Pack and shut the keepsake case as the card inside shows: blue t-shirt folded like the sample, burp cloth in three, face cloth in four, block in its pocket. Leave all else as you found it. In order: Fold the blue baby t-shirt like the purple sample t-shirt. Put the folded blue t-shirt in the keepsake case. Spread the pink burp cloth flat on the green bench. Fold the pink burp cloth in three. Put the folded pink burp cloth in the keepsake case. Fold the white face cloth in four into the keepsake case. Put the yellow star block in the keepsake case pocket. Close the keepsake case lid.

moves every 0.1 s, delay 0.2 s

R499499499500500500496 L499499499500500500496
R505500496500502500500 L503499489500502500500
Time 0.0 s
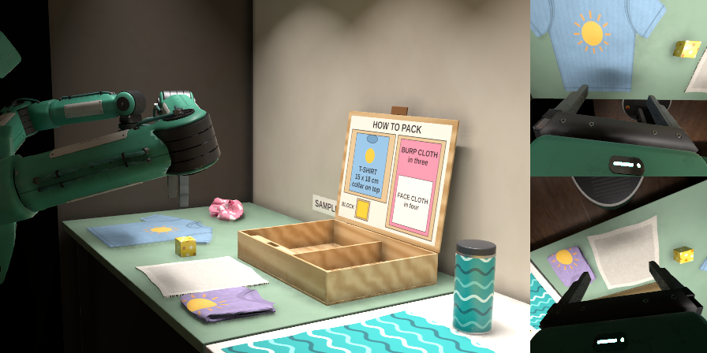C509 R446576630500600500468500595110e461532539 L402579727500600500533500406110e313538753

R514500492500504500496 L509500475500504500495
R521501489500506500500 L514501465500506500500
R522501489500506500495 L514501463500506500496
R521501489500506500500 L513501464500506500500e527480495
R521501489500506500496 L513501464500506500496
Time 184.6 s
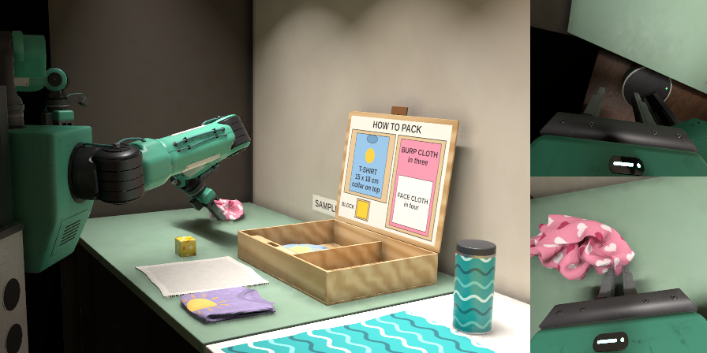C509 R462622794555577534553500415014e471545699 L347562737500600500566500425050e256508716

hold
R501500499500500500497
hold
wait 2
R500500499500500500495
hold
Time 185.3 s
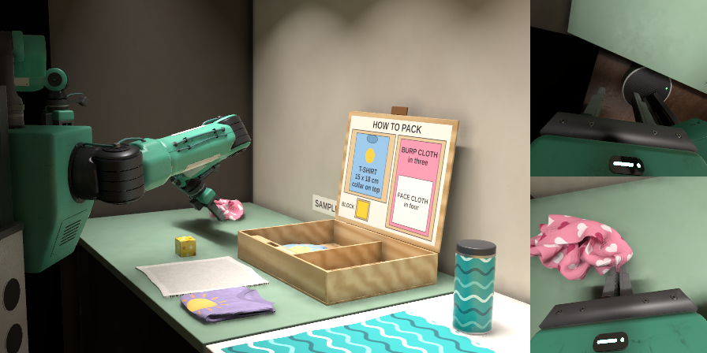C509 R462622794554577534553500415005e472545699 L347562737500600500566500425050e256508716

R500500499
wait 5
R498494495
R497488492
R496483491
R494482490
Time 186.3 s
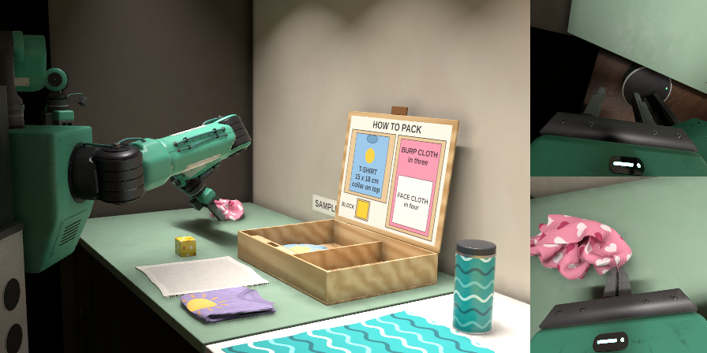C509 R462622793554577534553500415002e472544698 L347562737500600500566500425050e256508716

R494480489
R495479489
R494478489499498500500
R494477488499496500500e505485492
R494474487499495500500e506483490
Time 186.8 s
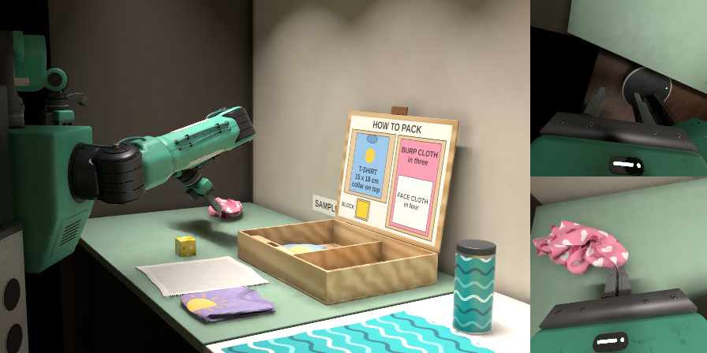C509 R459613789554577534553500415002e475538695 L347562737500600500566500425050e256508716

R493473487499495501500
R493472487500495501500
R494470487500495501500
R493468486499494501500
R492467485499494501500
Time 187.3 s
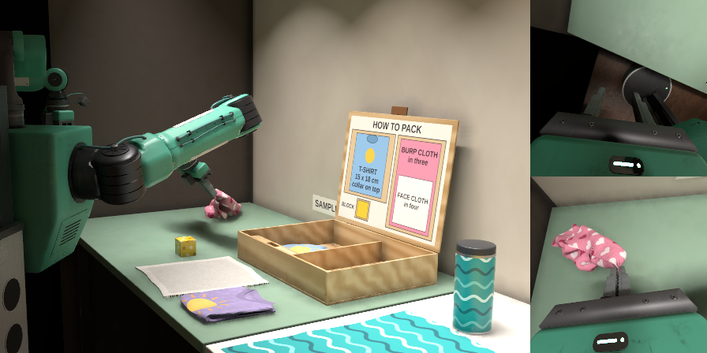C509 R456600782551577538560500420002e480530688 L347562737500600500566500425050e256508716

R491465485499495501500e505484487
R492466486499495500500e503484488
R495478491500497500500e501490493
Re500498499
hold
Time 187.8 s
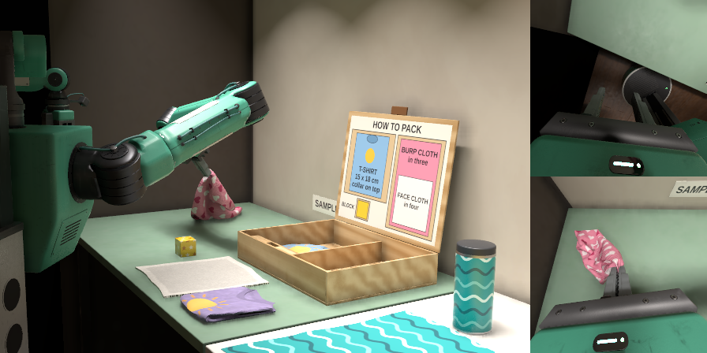C509 R451580774545579542569500427002e484521680 L347562737500600500566500425050e256508716

hold
hold
hold
hold
hold
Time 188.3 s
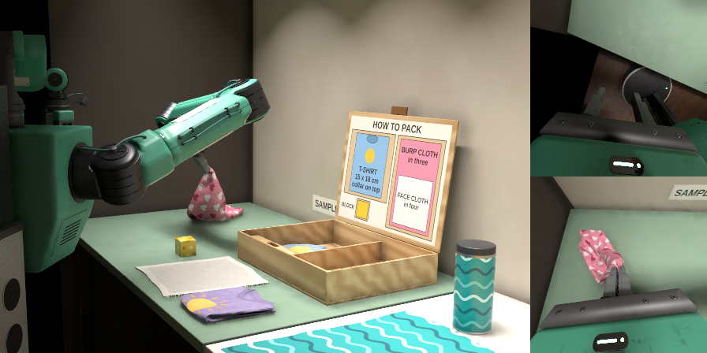C509 R451579774545579543569500428002e484520679 L347562737500600500566500425050e256508716

R499499499
hold
R499497498
R495483492500498500500
R490465484500495499500
R488454479501494499500
R487454478501494499500
R488456479501495499500e500482485
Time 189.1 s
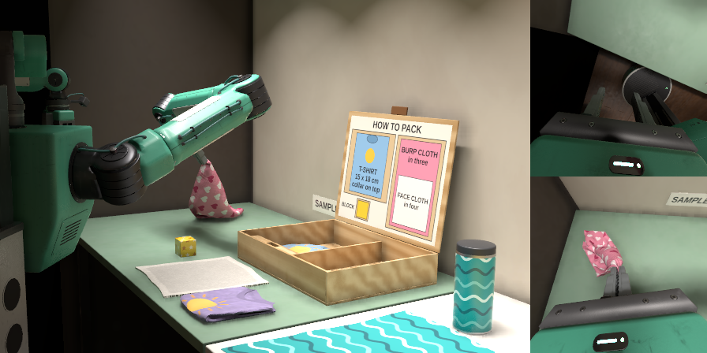C509 R448569769543578545573500431002e485517676 L347562737500600500566500425050e256508716

R488458481501495500500e499482485
R488458481500494500500
R488459480500494499500
R489461480501495499500
R489462482502495499500
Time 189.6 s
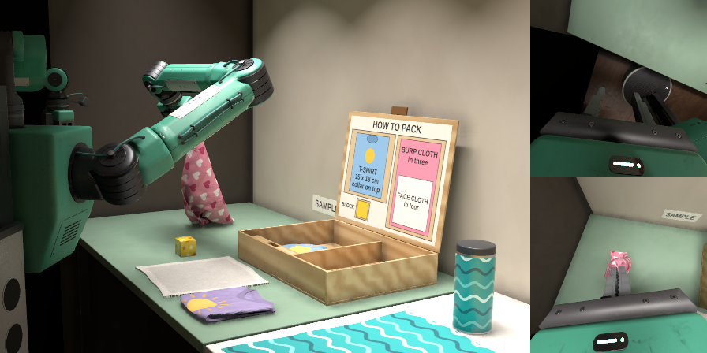C509 R442548760539577550579500438002e486508666 L347562737500600500566500425050e256508716

R489463482503494498500e498487487
R489464482503494498500
R489464482502494499500
R490465483502494499500
R490467483503494499500
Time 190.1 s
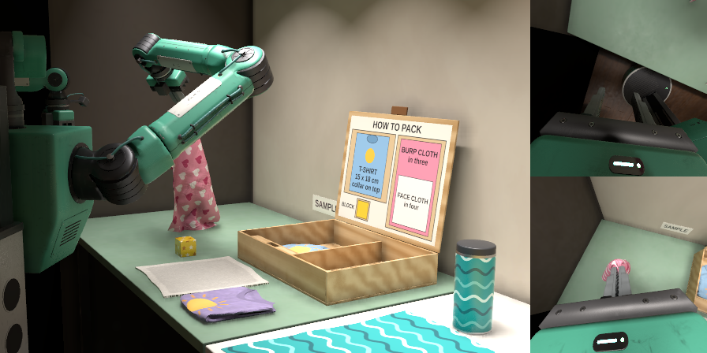C509 R436525749535574558586500448002e486501658 L347562737500600500566500425050e256508716

R490469483503495498500
R493479488502497499500
hold
hold
hold
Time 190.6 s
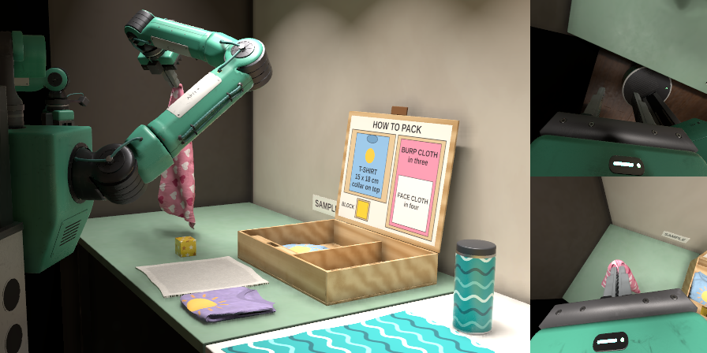C509 R431511741531571564590500456002e486497653 L347562737500600500566500425050e256508716

R499499499
hold
hold
hold
hold
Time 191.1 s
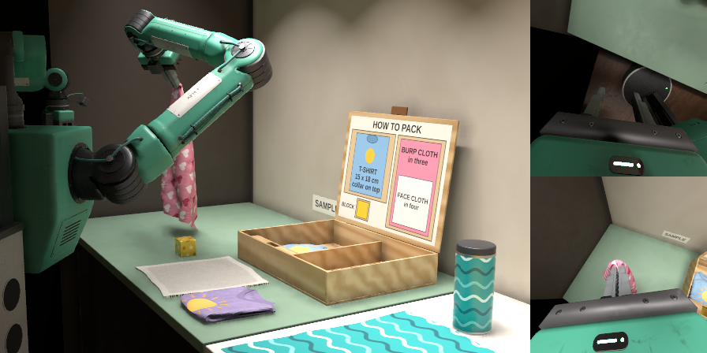C509 R432511741531571564590500456002e486497653 L347562737500600500566500425050e256508716

hold
hold
hold
hold
hold
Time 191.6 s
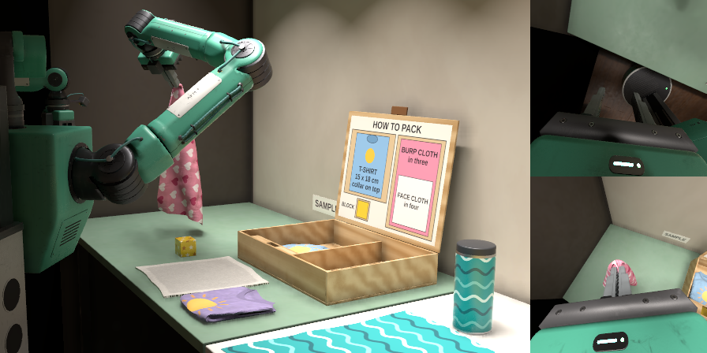C509 R432511742531571564590500456002e486497653 L347562737500600500566500425050e256508716

hold
hold
hold
hold
hold
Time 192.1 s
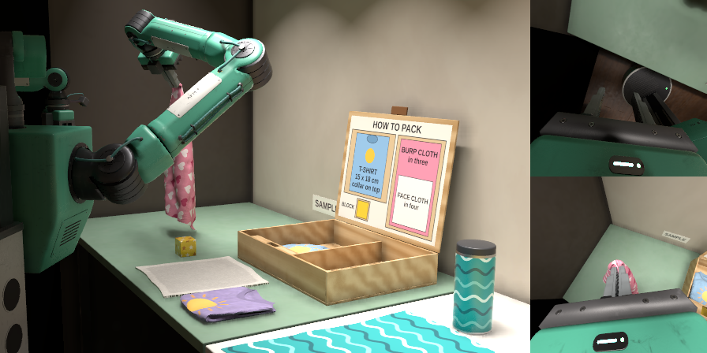C509 R432511742531571564590500456002e486497653 L347562737500600500566500425050e256508716

hold
hold
hold
hold
hold
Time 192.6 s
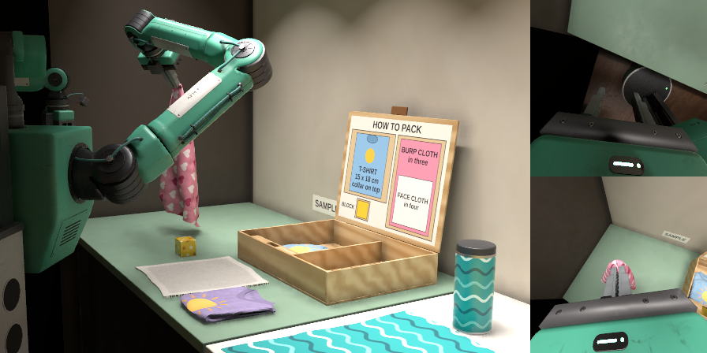C509 R432511742531571564590500456002e486497653 L347562737500600500566500425050e256508716

hold
hold
hold
hold
hold
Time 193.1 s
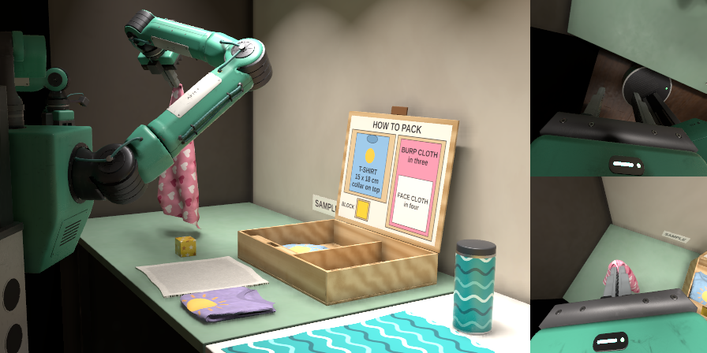C509 R432511742531571564590500456002e486497653 L347562737500600500566500425050e256508716

hold
hold
hold
hold
hold
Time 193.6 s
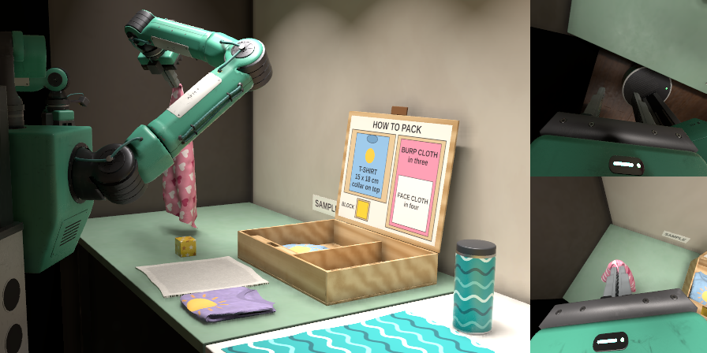C509 R432511742531571564590500456002e486497653 L347562737500600500566500425050e256508716

hold
hold
hold
hold
hold
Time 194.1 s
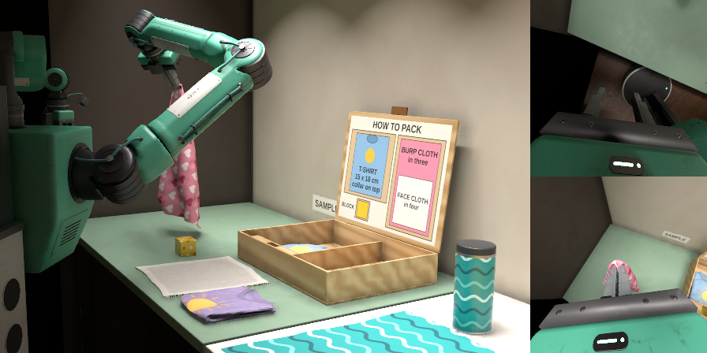C509 R432511742531571564590500456002e486497653 L347562737500600500566500425050e256508716

hold
hold
hold
hold
hold
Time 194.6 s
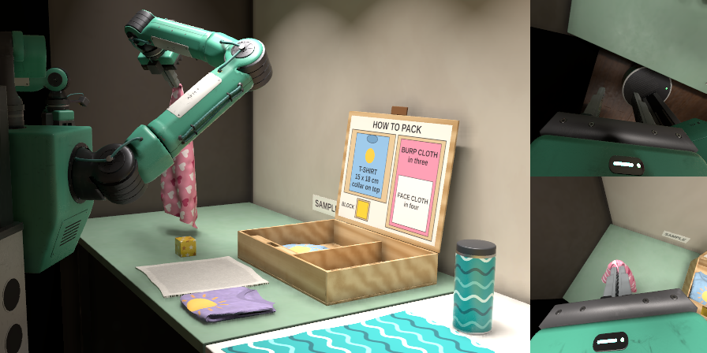C509 R432511742531571564590500456002e486497653 L347562737500600500566500425050e256508716

hold
hold
hold
hold
hold
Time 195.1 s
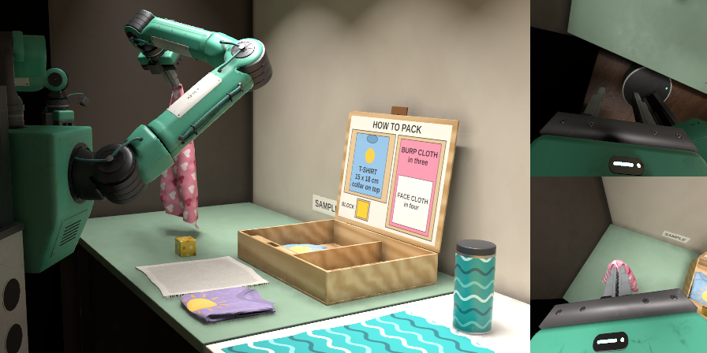C509 R432511742531571564590500456002e486497653 L347562737500600500566500425050e256508716

hold
hold
hold
hold
hold
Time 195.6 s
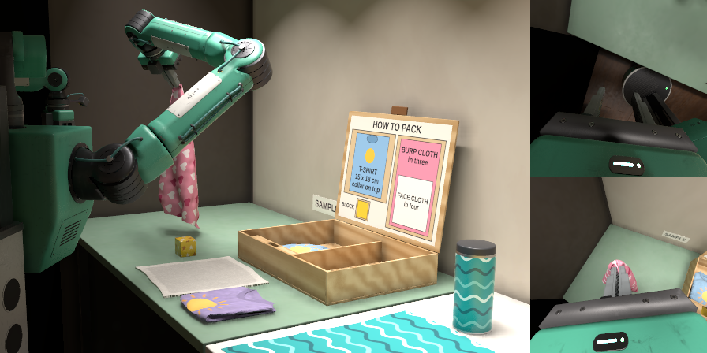C509 R432511742531571564590500456002e486497653 L347562737500600500566500425050e256508716

hold
hold
hold
hold
hold
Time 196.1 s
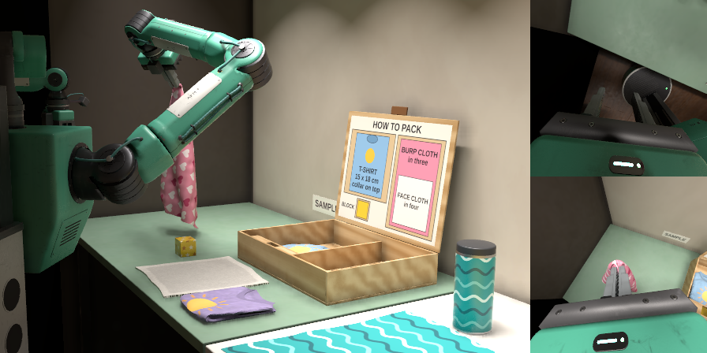C509 R432511742531571564590500456002e486497653 L347562737500600500566500425050e256508716

hold
hold
hold
hold
hold
